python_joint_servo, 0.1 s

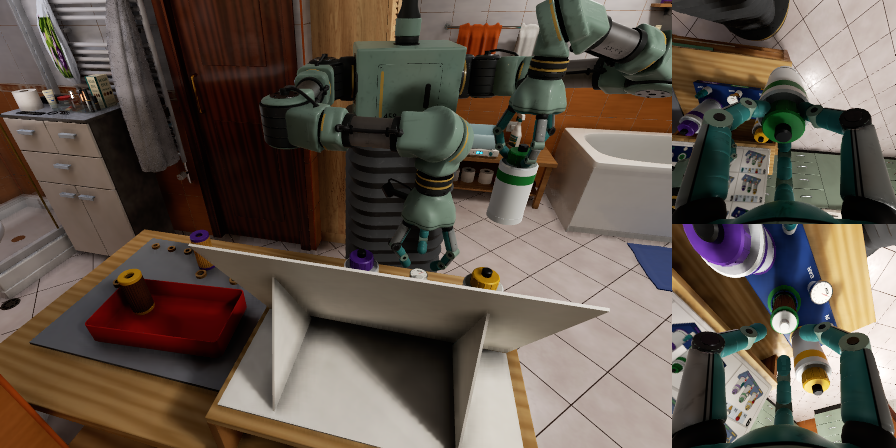R joints 90 15 -88 84 -127 112 107, 534 -31 209, 0 0 -100, -26 96 0, 42, tips 0 -31 145, 25 14 144, -24 14 144. L joints 100 42 -72 121 -121 136 144, 388 185 353, -1 0 -100, -38 93 0, 37, tips 0 25 144, 23 -12 145, -26 -14 145. Torso joints 436. Base. Camera 1042 -192 626, -83 0 -55, 1 100 -2
right.servo_j([1.567, 0.258, -1.542, 1.462, -2.213, 1.950, 1.872])
right.gripper.move(0.042)
right.move_thumb(0.000, -0.031, 0.145)
right.move_index(0.025, 0.014, 0.144)
right.move_middle(-0.024, 0.014, 0.144)
left.servo_j([1.750, 0.740, -1.257, 2.114, -2.108, 2.372, 2.515])
left.gripper.move(0.037)
left.move_thumb(0.000, 0.025, 0.144)
left.move_index(0.023, -0.012, 0.145)
left.move_middle(-0.026, -0.014, 0.145)
torso.move(0.436)
base.move(0.000, 0.000, 0.000)

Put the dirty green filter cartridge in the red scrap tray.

right.servo_j([1.488, 0.252, -1.559, 1.451, -2.254, 1.884, 1.901])
right.gripper.move(0.057)
right.move_thumb(0.000, -0.037, 0.147)
right.move_index(0.032, 0.018, 0.147)
right.move_middle(-0.032, 0.018, 0.147)
left.servo_j([1.751, 0.740, -1.257, 2.114, -2.107, 2.373, 2.514])
left.gripper.move(0.023)
left.move_thumb(-0.001, -0.002, 0.130)
left.move_index(-0.015, 0.005, 0.118)
left.move_middle(0.017, 0.008, 0.111)
